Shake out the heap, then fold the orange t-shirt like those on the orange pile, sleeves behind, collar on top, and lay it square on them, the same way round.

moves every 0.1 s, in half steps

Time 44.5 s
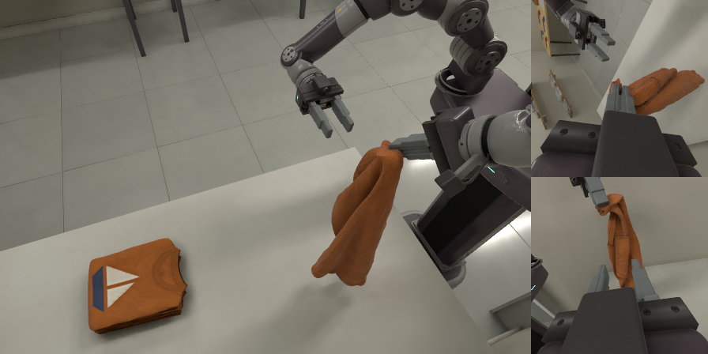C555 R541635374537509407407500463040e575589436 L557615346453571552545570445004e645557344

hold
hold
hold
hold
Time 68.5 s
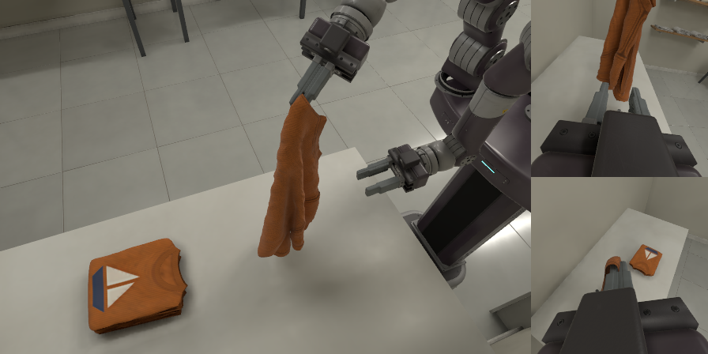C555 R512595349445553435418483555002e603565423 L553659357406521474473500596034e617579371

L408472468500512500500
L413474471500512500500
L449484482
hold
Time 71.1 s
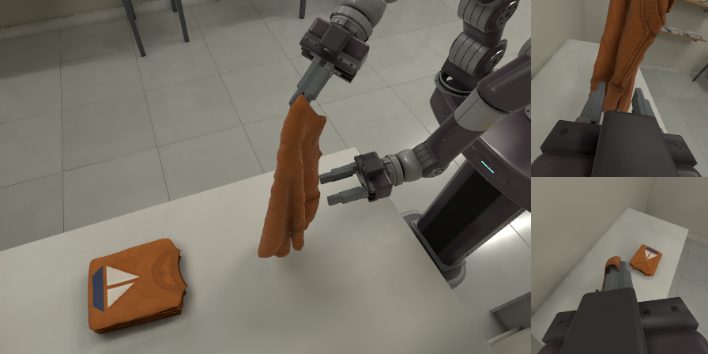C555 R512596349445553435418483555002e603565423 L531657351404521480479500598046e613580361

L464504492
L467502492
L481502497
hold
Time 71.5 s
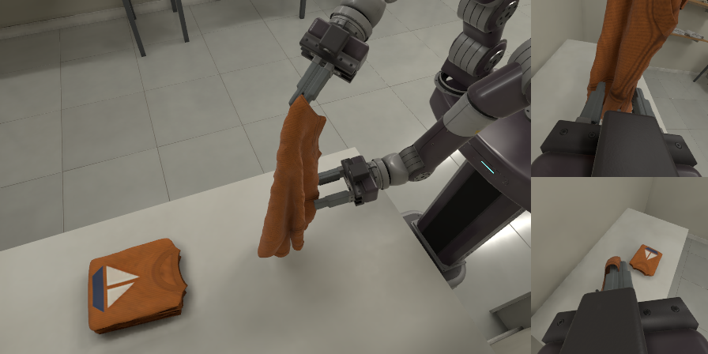C555 R512596349445553435418483555002e603565423 L525658349404521480479500598046e611583360

hold
hold
L503498500
hold
hold
L503498500
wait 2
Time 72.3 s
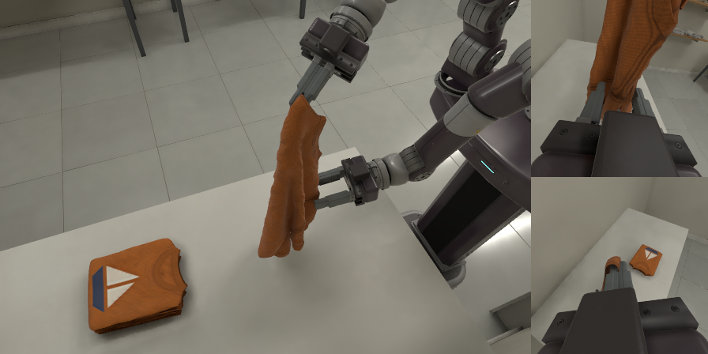C555 R512596349445553435418483555002e603565423 L525658349404521480479500598046e611583360

L500498500500500500489
L499500499500500500471
L499500499
hold
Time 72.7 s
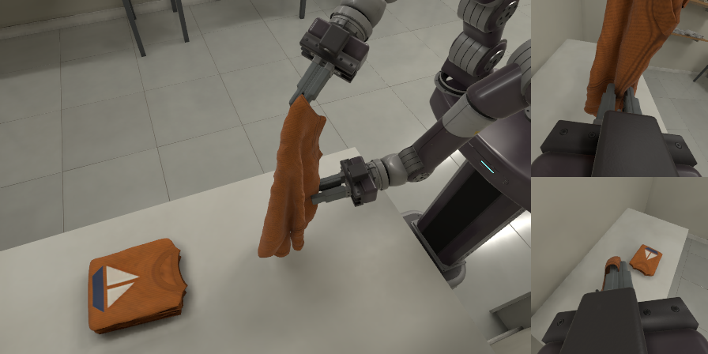C555 R512596349445553435418483555002e603565423 L525658349404521480479500598017e610583359

hold
L503496500500500500491
L503496500500500500491
L503498500499500501495
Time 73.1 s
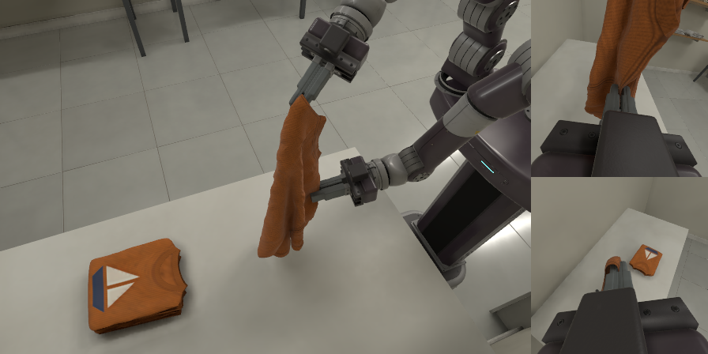C555 R512596349445553435418483555002e603565423 L525658349404521480479500598006e610583359

hold
L501498501
hold
hold
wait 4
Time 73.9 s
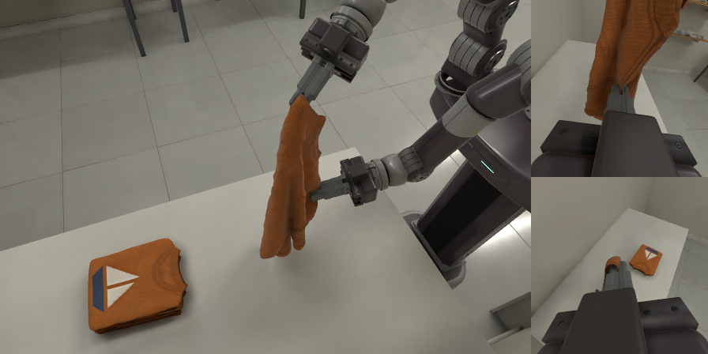C555 R512596349445553435418483555002e603565423 L525658349404521480479500598002e610583359

R498504514505496507500 L505484486496514499500
R493508529509492511500 L507470471493528499500
R492510533512490514500 L509464465491532498500
R490512532512490514500 L512466465491532498500
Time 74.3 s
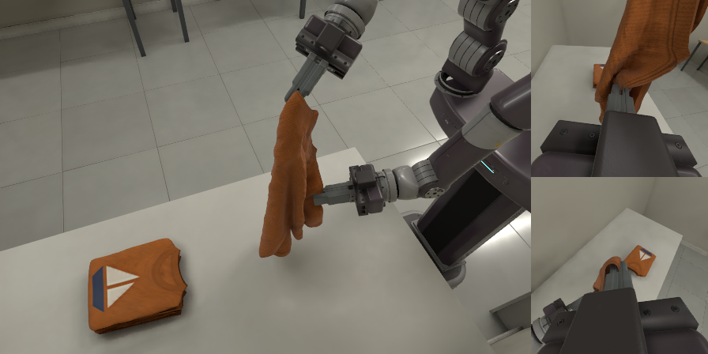C555 R510598354445553436417472548002e603564425 L526652343402521497498505600002e614579351

R491512535512490514500 L511464467491532498500
R491512535512488514500 L511464467491532498500
R491512535512488514500 L511464467490532499500
R492510533511490515500 L511466467490532499500
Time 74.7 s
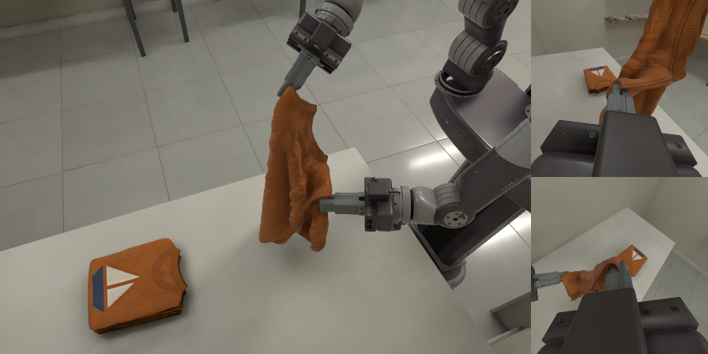C555 R507601362445553435416460538002e602564428 L528645336405523519522512597002e620575339

R491510535511490515500 L512466468490532496500
R492512533512490514500 L511468470489530498500
R493514529513492512500 L505470480480522495500
R493518526513492512500 L495472490470512495500
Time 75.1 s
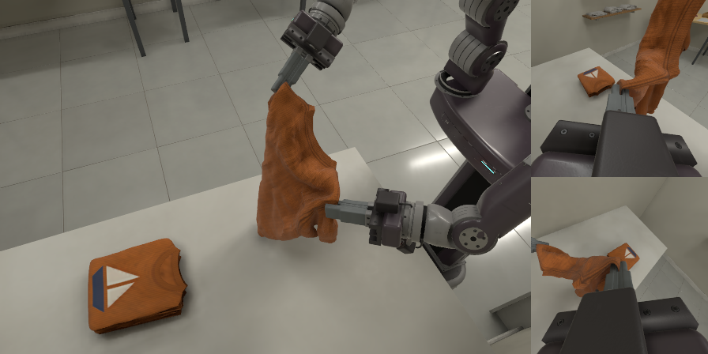C555 R505604368445554436419449527002e602564431 L529638329410530533540522589002e625573332

R494518524512492511500 L491470498466508496500
R496516523512492511500 L490470499466506496500
R496518523512494511500 L491470495466506496500
R494518522512494511500 L493468493466506496500
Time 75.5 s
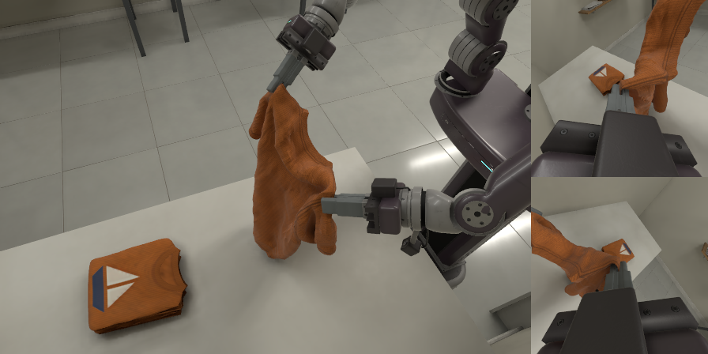C555 R504609373444555438422440518002e601565432 L526632328413540529546543578002e628569335

R495518520513492512500 L493470493466506496500
R494518522513492512500 L490468493464506495500
R496518523513494509500 L491470495464506495500
R496516523513494509500 L491468495466506496500
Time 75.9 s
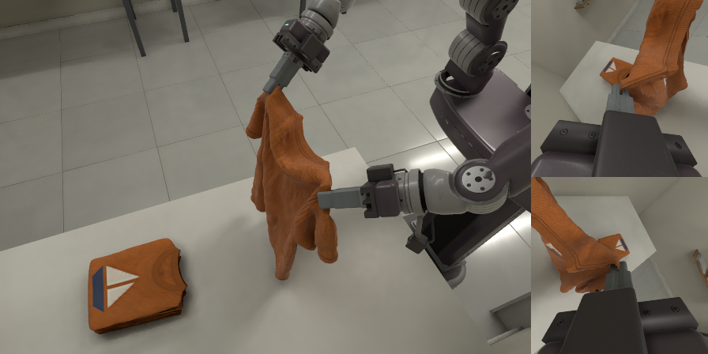C555 R502613377443556440426433507002e600565433 L524626327416550521551560562002e630566339

R495518520513492512500 L491468495467506498500
R495518520512492511500 L491470492466506496500
R494516522512494511500 L491468492466506496500
R494516522512494511500 L493470493467504498500
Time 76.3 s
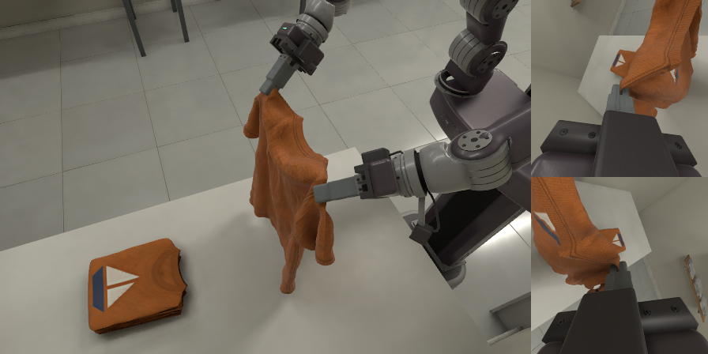C555 R500617382442557442432427496002e599566434 L521620325418557511555572542002e631565341

R499510513507496507500 L496480496480502498500
R503500505
hold
hold
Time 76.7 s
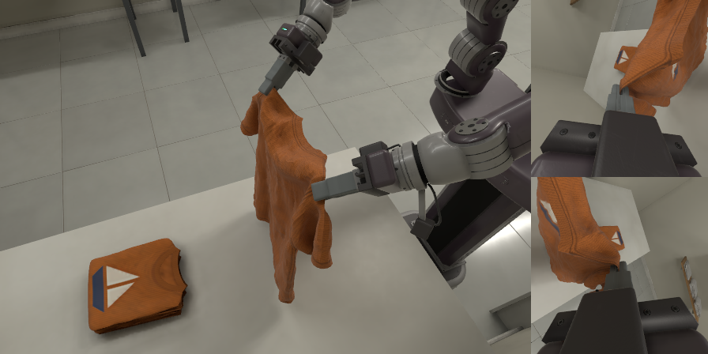C555 R500618383442557443433426494002e599566434 L520618325419558508556574538002e631565342

hold
L504498501
hold
hold
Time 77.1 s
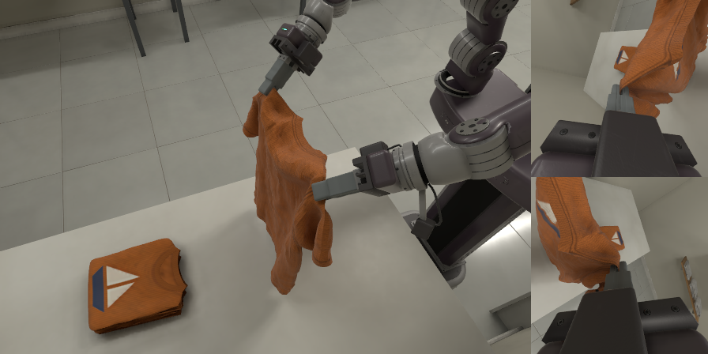C555 R500618383442557443433426494002e599566434 L521618325419558508556574538002e631564342

hold
hold
hold
hold
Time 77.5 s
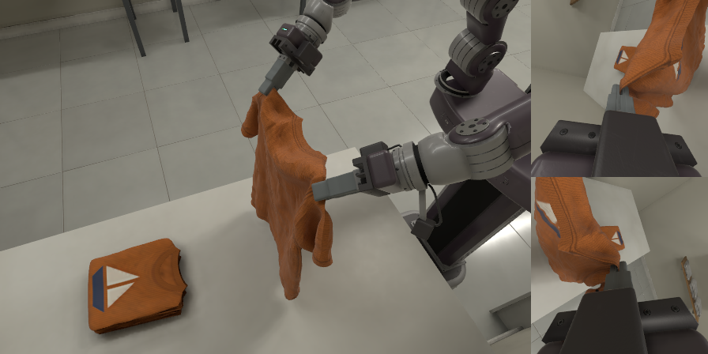C555 R500618383442557443433426494002e599566434 L521618325419558508556574538002e631564342

hold
hold
hold
hold
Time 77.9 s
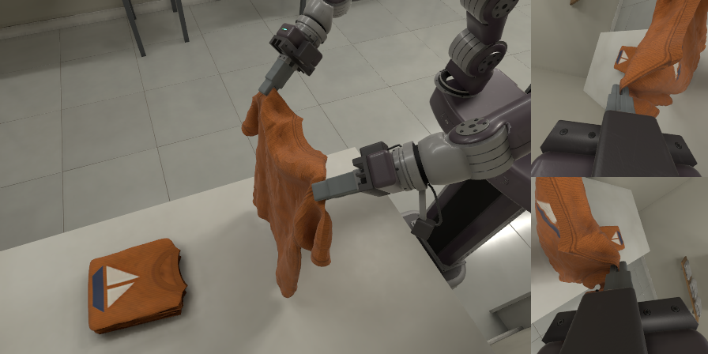C555 R500618383442557443433426494002e599566434 L521618325419558508556574538002e631564342

hold
hold
hold
hold
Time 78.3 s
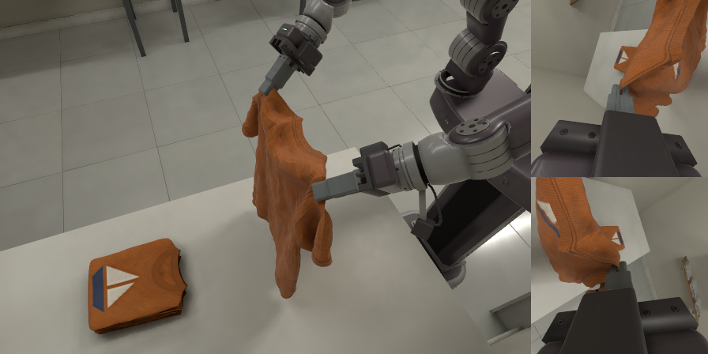C555 R500618383442557443433426494002e599566434 L521618325419558508556574538002e631564342

hold
hold
hold
hold
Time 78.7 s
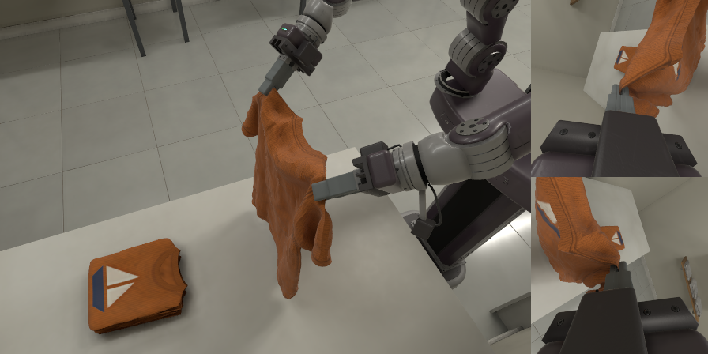C555 R500618383442557443433426494002e599566434 L521618325419558508556574538002e631564342

hold
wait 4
R501492501 L501492499
R492460503501498501500 L497458492499500501500
R483430507 L492428485496500502500
